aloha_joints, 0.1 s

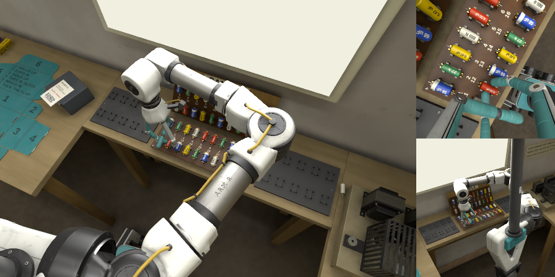R joints 100 32 -94 101 -88 96 80, 485 -80 26, -7 -14 -99, -98 20 4, 44, tips 0 53 154, 16 8 199, -12 6 201. Torso joints 247. Base. Camera 95 -335 873, 45 13 -88, 24 -97 -2
[1.738, 0.561, -1.643, 1.758, -1.544, 1.669, 1.390, 0.25, 0.000, 0.053, 0.154, 0.016, 0.008, 0.199, -0.012, 0.006, 0.201, 0.247, 0.000, 0.000, 0.000]

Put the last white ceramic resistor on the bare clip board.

[1.738, 0.561, -1.643, 1.758, -1.544, 1.670, 1.390, 0.26, 0.000, 0.053, 0.154, 0.015, 0.008, 0.200, -0.016, 0.009, 0.199, 0.247, 0.000, 0.000, 0.000]
